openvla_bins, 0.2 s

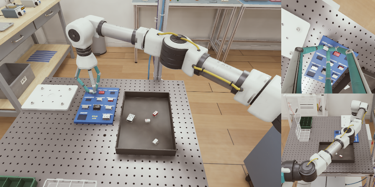R -227 -14 843, -1 74 67, 100 6 -5, 13, tips 0 -25 200, 6 4 200, -5 4 200. Base. Camera 1482, 1 -74 -67

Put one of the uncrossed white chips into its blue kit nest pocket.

127 128 128 128 129 129 0 128 128 128 128 128 128 128 128 128 128 128 128
